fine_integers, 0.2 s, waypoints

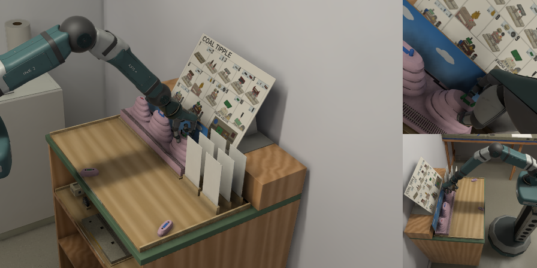R 742 80 120, 2 1 -100, 100 8 2, 19, tips 14 22 124, 16 67 125, 7 45 63. Camera -8 -1338 1161, 42 73 -54, 89 -46 7
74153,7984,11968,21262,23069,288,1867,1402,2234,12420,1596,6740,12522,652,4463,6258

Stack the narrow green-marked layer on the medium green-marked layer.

74146,7992,11721,21276,23060,252,403,1534,3532,12128,1737,5556,12213,650,4465,6249
